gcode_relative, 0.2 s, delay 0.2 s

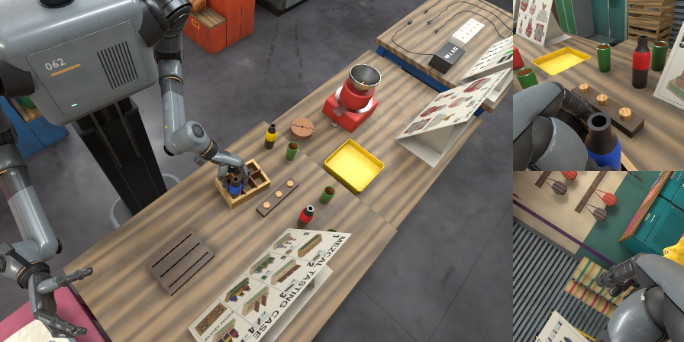R 460 -284 218, 60 79 14, 80 -60 0, 96, tips 17 -13 122, 29 106 123, 6 107 125, -18 107 121. L 379 204 87, 48 -17 -86, -34 -94 0, 30, tips 16 -23 123, 26 -70 125, 6 -70 125, -14 -43 56. Camera 748 -98 979, -35 38 -86, 63 78 8

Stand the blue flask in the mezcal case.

T2 G91 G1 X-0.2 Y0.9 Z0.9 A0.0 B0.0 C0.0 S14.9
